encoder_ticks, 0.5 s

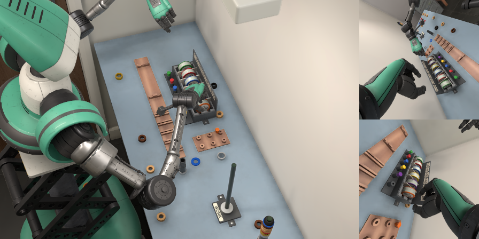R joints 49 45 -52 111 48 -55 -24, 541 -91 116, 46 -13 -88, 34 94 4, 13, tips 15 27 124, 15 66 126, 6 44 76, -10 40 66, -21 39 59. L joints 56 33 -15 96 80 -101 -70, 540 183 285, 40 -7 -91, 17 98 -1, 16, tips 15 -25 124, 15 -68 126, 6 -44 74, -10 -40 66, -21 -39 60. Torso joints 242. Base. Camera -47 -1054 1540, 27 53 -80, 89 -46 0
2600,2555,1460,3312,2590,1425,1770,13,15,27,124,15,66,126,6,44,76,-10,40,66,-21,39,59,2687,2419,1879,3140,2959,904,1248,16,15,-25,124,15,-68,126,6,-44,74,-10,-40,66,-21,-39,60,242,0,0,2048

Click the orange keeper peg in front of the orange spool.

2552,2588,1474,3223,2541,1492,1784,13,16,28,124,15,66,126,6,43,75,-10,40,65,-21,39,59,2686,2419,1879,3140,2959,904,1248,16,15,-26,124,15,-68,126,6,-43,74,-10,-40,65,-21,-39,60,242,0,0,2048
